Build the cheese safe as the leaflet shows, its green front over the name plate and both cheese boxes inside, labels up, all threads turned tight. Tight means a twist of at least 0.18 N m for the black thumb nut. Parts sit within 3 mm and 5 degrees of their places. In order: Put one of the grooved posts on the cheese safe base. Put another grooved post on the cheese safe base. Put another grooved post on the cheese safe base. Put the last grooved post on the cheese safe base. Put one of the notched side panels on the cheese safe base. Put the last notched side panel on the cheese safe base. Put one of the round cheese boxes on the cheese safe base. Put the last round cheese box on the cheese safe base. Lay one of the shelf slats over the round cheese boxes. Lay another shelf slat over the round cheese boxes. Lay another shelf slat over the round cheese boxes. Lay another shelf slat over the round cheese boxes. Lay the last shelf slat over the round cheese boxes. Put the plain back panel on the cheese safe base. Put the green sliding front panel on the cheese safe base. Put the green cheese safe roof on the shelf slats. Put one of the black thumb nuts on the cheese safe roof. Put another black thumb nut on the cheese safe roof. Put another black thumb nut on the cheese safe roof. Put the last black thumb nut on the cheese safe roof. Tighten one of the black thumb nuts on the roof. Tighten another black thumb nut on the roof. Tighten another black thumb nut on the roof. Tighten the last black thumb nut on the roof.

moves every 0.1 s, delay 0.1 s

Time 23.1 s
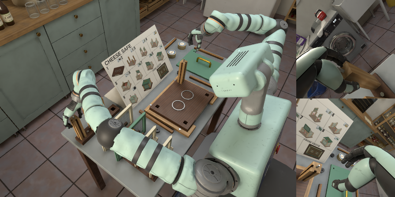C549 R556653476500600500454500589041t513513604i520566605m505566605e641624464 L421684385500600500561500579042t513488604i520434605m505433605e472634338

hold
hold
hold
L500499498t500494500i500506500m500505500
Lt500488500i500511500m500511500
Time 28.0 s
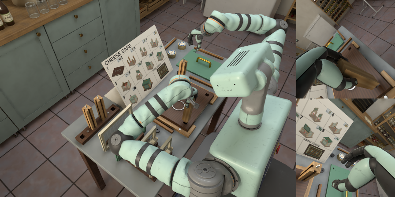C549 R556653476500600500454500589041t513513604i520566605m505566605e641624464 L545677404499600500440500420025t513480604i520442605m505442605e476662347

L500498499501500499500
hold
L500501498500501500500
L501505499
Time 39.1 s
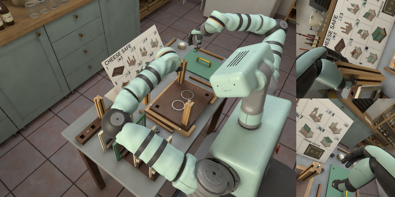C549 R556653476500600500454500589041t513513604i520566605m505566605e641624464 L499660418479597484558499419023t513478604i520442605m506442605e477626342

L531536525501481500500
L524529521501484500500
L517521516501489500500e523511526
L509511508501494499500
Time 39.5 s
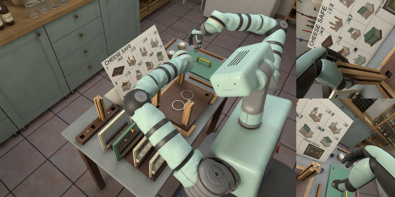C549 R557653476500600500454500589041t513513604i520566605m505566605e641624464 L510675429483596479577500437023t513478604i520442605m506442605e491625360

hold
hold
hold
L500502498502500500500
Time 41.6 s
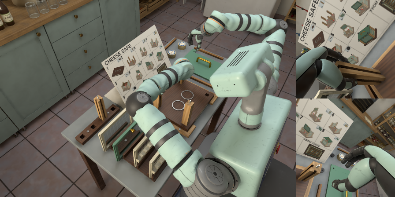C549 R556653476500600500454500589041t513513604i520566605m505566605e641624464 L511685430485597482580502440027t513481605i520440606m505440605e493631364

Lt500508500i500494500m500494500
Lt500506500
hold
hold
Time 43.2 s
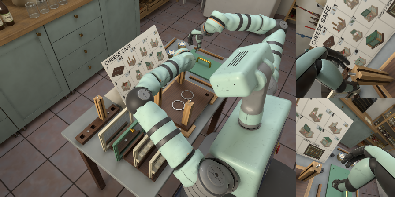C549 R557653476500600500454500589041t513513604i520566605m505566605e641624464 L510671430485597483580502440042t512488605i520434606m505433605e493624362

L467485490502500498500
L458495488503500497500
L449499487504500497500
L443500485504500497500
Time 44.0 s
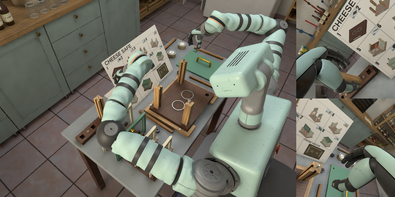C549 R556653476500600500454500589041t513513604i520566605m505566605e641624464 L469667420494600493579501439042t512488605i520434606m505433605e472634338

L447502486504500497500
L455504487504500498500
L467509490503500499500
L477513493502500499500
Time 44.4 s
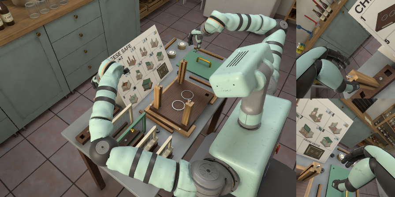C549 R556653476500600500454500589041t513513604i520566605m505566605e641624464 L446669414499600499579500439042t512488605i520434606m505433605e467641328

L488509496
hold
hold
hold
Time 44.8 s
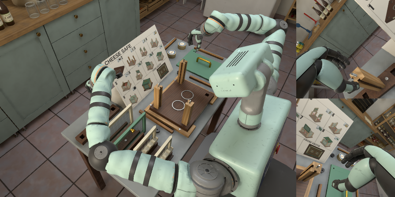C549 R556653476500600500454500589041t513513604i520566605m505566605e641624464 L442672413500600500579500439042t512488605i520434606m505433605e466645326

L502507499
L502517500501499500500
L502522500
L501522499
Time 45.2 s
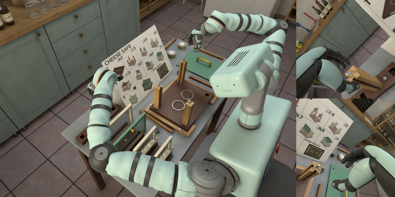C549 R556653476500600500454500589041t513513604i520566605m505566605e641624464 L442677414500600500580500440042t512488605i520434606m505433605e466647326

L501520498
L501516499
L500508499
hold
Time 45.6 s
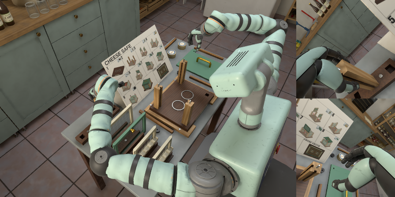C549 R556653476500600500454500589041t513513604i520566605m505566605e641624464 L443685414500600500580500440042t512488605i520434606m505433605e466652325

L501499498
hold
Lt500495500i500504500m500503500
L500499498t500490500i500509500m500508500
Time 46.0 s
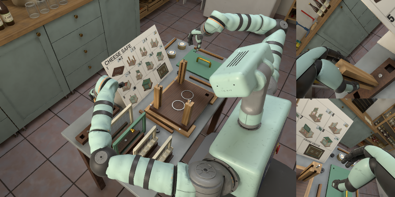C549 R556653476500600500454500589041t513513604i520566605m505566605e641624464 L443686414500600500580500440042t512488605i520434606m505433605e466652325

L500500498500501500500t500487500i500513500m500512500
Lt500492500i500507500m500511500
L500500499t500501500i500502500m500505500
Lt501494498i499504498m500501499
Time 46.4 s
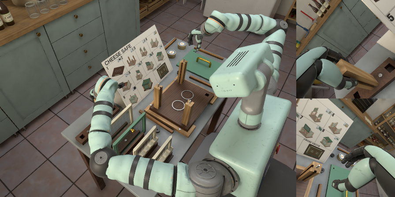C549 R556653476500600500454500589041t513513604i520566605m505566605e641624464 L442686414500600500579500439025t512481605i520443606m506443606e466652324

Lt501486496i499507498m500502498
Lt502481495i499508498m500505498
L500497498t502483496i499509498m499506498
L501489498t502485496
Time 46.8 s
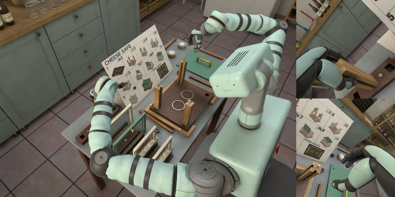C549 R556653476500600500454500589041t513513604i520566605m505566605e641624464 L442687414500600500579500439023t513478604i520443606m506442605e466653324

L501479498
L503471497500503500500
L505465496500507500500
L508461493500512500500
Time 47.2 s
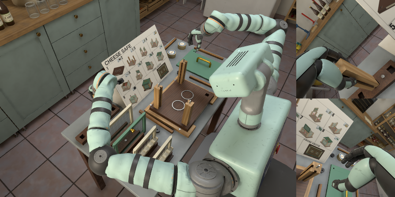C549 R556653476500600500454500589041t513513604i520566605m505566605e641624464 L443678413500600500577500436023t513478604i520443606m505442605e466649324

L511460490500517500500
L513457489500520500500
L513455488500522500500
L513454488500523500500
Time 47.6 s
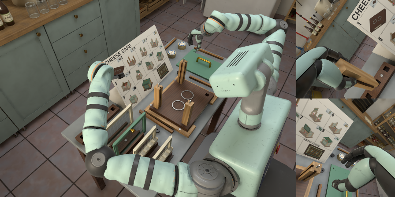C549 R556653476500600500454500589041t513513604i520566605m505566605e641624464 L448660409499600500558500418023t513478604i520443606m505442605e465642320

L514455489500523500500
L514455489500522499500
L513458489500520499500
L510466491500516500500
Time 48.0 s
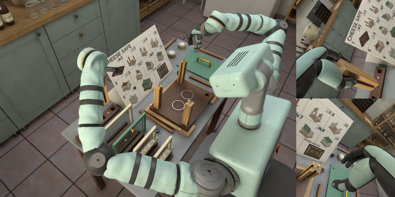C549 R556653476500600500454500589041t513513604i520566605m505566605e641624464 L454641405500600500527500404023t513478604i520443606m505442605e466635319

L508475493500512500500
L505486496500507500500
L501494498
hold
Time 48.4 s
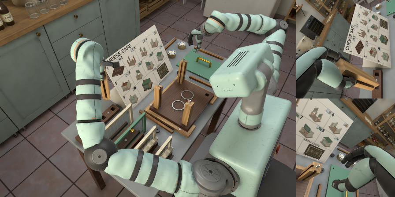C549 R556653476500600500454500589041t513513604i520566605m505566605e641624464 L456633403500600500512500401023t513478604i520443606m505442605e468630320

hold
hold
B498496500
B495489500
B492482500
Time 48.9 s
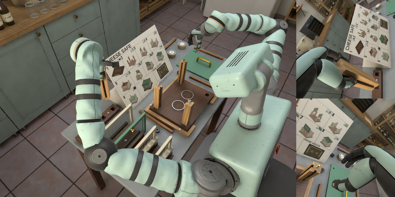C549 R556653476500600500454500589041t513513604i520566605m505566605e642624464 L456633403500600500512500401023t513478604i520443606m505442605e468630321

B488475500
B485467501
B482461501
B479455501
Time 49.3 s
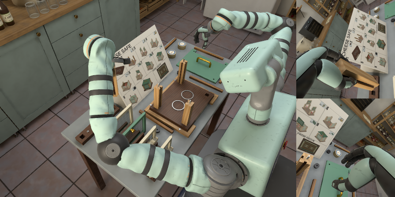C549 R567653481500600500454500589041t513513604i520566605m505566605e652624469 L467633408500600500513501401023t513478604i520443606m505442605e479630326

B477450500
L503498500 B475446500
B474442501
B472439501
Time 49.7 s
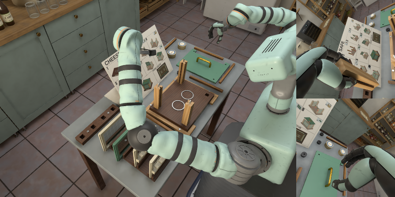C549 R588653493500600500454500589041t513513604i520566605m505566605e673624481 L488633419500600500513500401023t513478604i520443606m505442605e500630337

B471438501
B471437501
B471437501
B471438501
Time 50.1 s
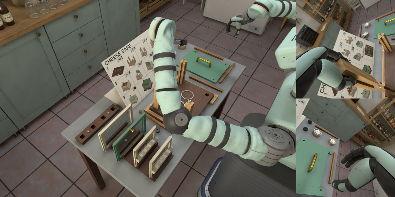C549 R614653507500600500453500588041t513513604i520566605m505566605e699624495 L515632433499600500513500401023t513478604i520443606m505442605e526630350

B472440500
B474443500
B476447501
B478452501
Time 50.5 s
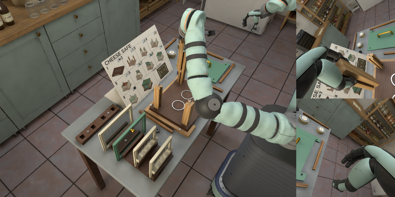C549 R640653521500600500453500588041t513513604i520566605m505566605e724624509 L541632447499600500513500401023t513478604i520443606m505442605e552630364

B480457500
B483463500
B486470501
B489476501
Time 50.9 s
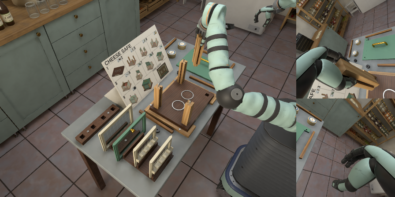C549 R659653531500600500453500588041t513513604i520566605m505566605e743624519 L559632456499600500513500401023t513478604i520443606m505442605e571630374

B493484500
B496492500
hold
hold
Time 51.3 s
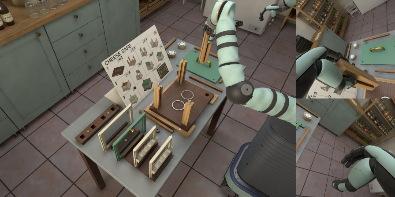C549 R666653535499600500453500588041t513513604i520566605m505566605e750624523 L567632460499600500514500401023t513478604i520443606m505442605e578630377

hold
hold
hold
L504505497500503500500
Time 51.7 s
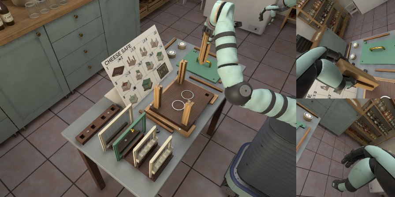C549 R665653534500600500453500588041t513513604i520566605m505566605e750624523 L566633460500600500514500401023t513478604i520443606m505442605e578630377

L505513495500507500500
L507522493500512500500
L510529491500516500500
L512536490500519500500
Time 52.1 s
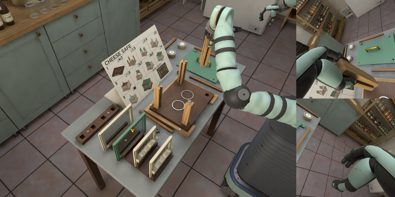C549 R666653534500600500453500588041t513513604i520566605m505566605e750624523 L568639458499600500503500400023t513478604i520443606m505442605e577635375

L514541489500522499500
L515543489499523499500
L516543489499523499500
L515542489500523500500
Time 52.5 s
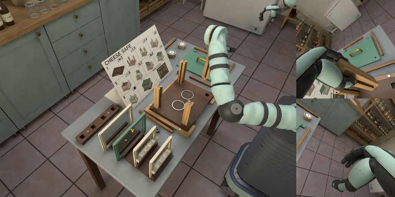C549 R665653534500600500453500588041t513513604i520566605m505566605e750624523 L574657454499600500472500404023t513478604i520443606m505442605e575648370

L514539490500521500500
L512531492499517499500
L509523493499512499500
L505512496500507500500
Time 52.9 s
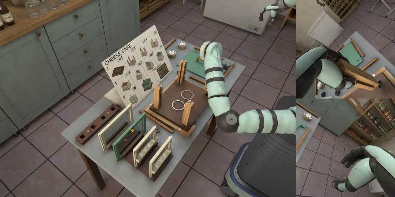C549 R665653534500600500453500588041t513513604i520566605m505566605e750624523 L579674451499600500444500417023t513478604i520443606m505442605e575660368

hold
hold
hold
L500502499499500499500
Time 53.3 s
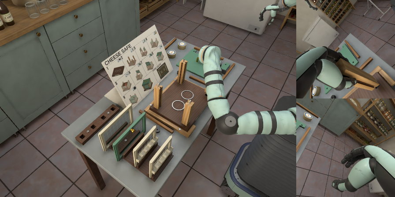C549 R665653534500600500453500588041t513513604i520566605m505566605e750624523 L581677450499600500439500421023t513478604i520443606m505442605e576663367

L500506499499500498500
L500508498
L500509498
L500508499
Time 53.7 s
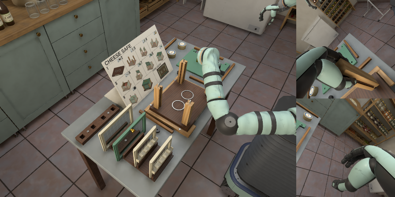C549 R665653534500600500453500588041t513513604i520566605m505566605e750624523 L580680450501600499439500421023t513478604i520443606m505442605e576664367

L501508499
L501506499
L501504499
hold
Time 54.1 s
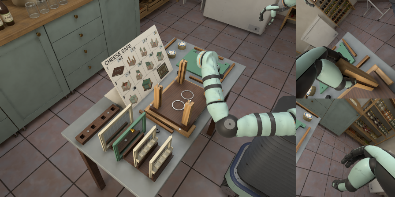C549 R665653534500600500453500588041t513513604i520566605m505566605e750624523 L580684450501600499439500421023t513478604i520443606m505442605e576667367

hold
L500499499
Lt501491498i499505499m500503499
Lt500501500i499497500m500497500
Lt500508500i500492500m500492500
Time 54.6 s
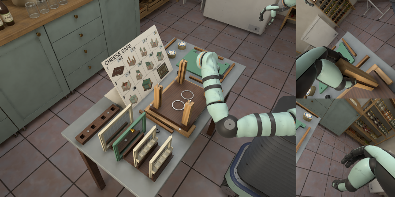C549 R665653534500600500453500588041t513513604i520566605m505566605e750624523 L580685450501600499439500421024t513479604i520442606m505442605e576667367

Lt500509500i500492499m500492500
Lt500508500
Lt500504500m500498500
Lt500501500
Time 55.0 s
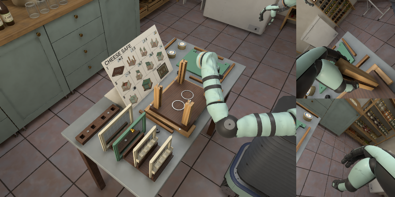C549 R665653534500600500453500588041t513513604i520566605m505566605e750624523 L580685450501600499439500421040t512487604i520434605m505434605e576667367

hold
L501498499
Li500501500
hold
L500496499
L500488499
L501479498e499492505
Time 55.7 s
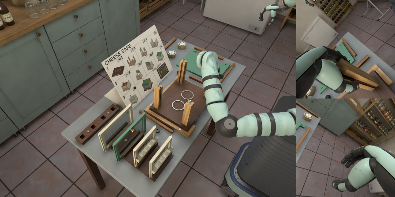C549 R665653534500600500453500588041t513513604i520566605m505566605e750624523 L580684450501600499439500421041t512488604i520435605m505434605e576667367

L501470498
L500465497500498500500
L499468493500493500500
L498474489501487500500
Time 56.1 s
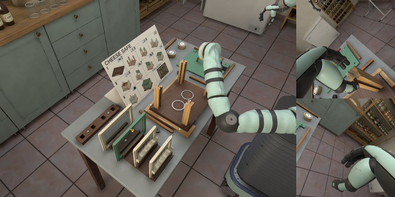C549 R665653534500600500453500588041t513513604i520566605m505566605e750624523 L580671449501600499441500419040t512488604i520435605m505434605e575660368

L496479483501479500500
L495483478500474500500
L495484476500472500500
L494484476500470500500
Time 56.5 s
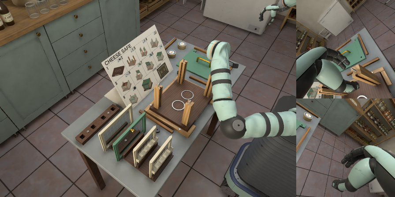C549 R665653534500600500453500588041t513513604i520566605m505566605e750624523 L578663441501600500471500404040t512488604i520435605m505434605e575654357

L494484477500470500500
L495483477500470500500
L495483476500470500500
L494484476500470499500
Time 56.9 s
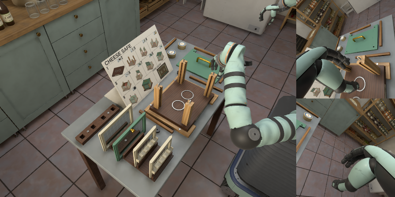C549 R665653534500600500453500588041t513513604i520566605m505566605e750624523 L576656431500600501518501402040t512488604i520435605m505434605e578644343

L494484476500470499500
L494483476499469500500
L495483476499469500500
L495483476499470500500
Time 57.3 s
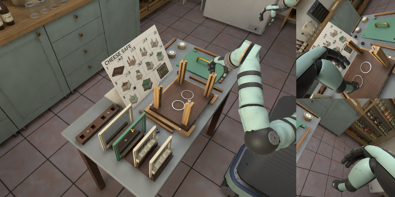C549 R665653534500600500453500588041t513513604i520566605m505566605e750624523 L573650421501600501560500420040t512488604i520435605m505434605e584634333

L495484476499470500500
L494484477500470500500
L494484478500471500500
L495485479499472500500
